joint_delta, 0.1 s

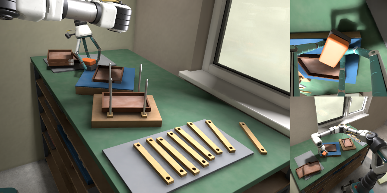R joints 72 61 -70 88 -109 108 -114, 488 -420 857, -22 -25 -94, 74 -67 1, 35, tips 0 -42 198, 7 14 194, -2 14 193. Torso joints 323. Base. Camera -722 -491 1290, 88 -16 -44, -14 -99 8

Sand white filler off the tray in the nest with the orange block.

R506474499478493508502485t500538490i487481491m500476496 B500500500
